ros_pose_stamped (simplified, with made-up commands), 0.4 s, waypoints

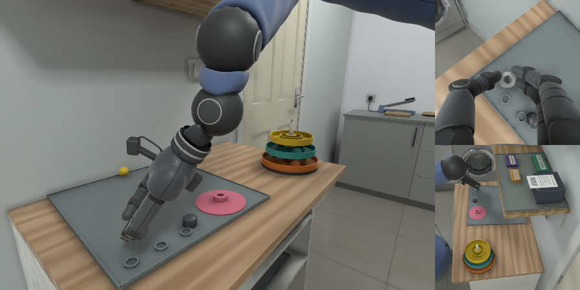R 564 278 909, 45 40 -80, 79 -59 16, 21, tips 0 -23 176, 15 15 176, -15 25 178. Base. Camera 149 389 1167, 78 -57 -27, -59 -81 0
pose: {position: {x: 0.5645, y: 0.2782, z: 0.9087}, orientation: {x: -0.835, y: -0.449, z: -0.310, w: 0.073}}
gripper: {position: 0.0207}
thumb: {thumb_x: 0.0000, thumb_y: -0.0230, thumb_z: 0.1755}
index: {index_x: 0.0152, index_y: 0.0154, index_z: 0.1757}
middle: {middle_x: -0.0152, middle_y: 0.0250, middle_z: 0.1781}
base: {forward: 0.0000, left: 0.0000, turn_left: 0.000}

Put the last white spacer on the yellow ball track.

pose: {position: {x: 0.5973, y: 0.1320, z: 0.9672}, orientation: {x: -0.873, y: -0.369, z: -0.315, w: 0.045}}
gripper: {position: 0.0060}
thumb: {thumb_x: 0.0000, thumb_y: -0.0165, thumb_z: 0.1736}
index: {index_x: 0.0152, index_y: 0.0157, index_z: 0.1756}
middle: {middle_x: -0.0152, middle_y: 0.0140, middle_z: 0.1750}
